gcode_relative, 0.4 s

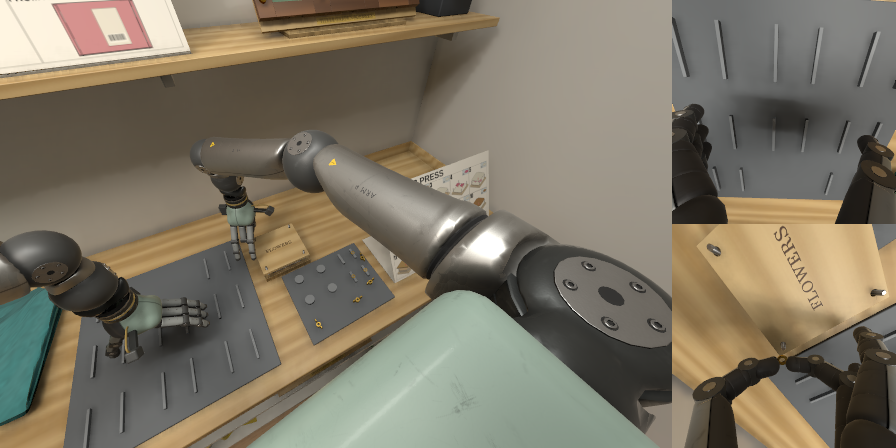R 678 -91 80, -1 0 -100, -84 54 1, 6, tips 0 -14 129, 23 83 143, 0 10 130, -23 84 142. L 491 186 106, 0 1 -100, 12 99 1, 126, tips 0 92 134, 23 -90 136, 0 -90 136, -23 -90 137. Base. Head -34 49. Camera 122 -41 694, 54 -37 -75, -56 -83 0

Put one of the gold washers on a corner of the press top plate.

T1 G91 G1 X0.3 Y-0.4 Z-3.6 A0.0 B0.4 C-0.1 S0.0
T2 G91 G1 X-0.1 Y-0.7 Z0.2
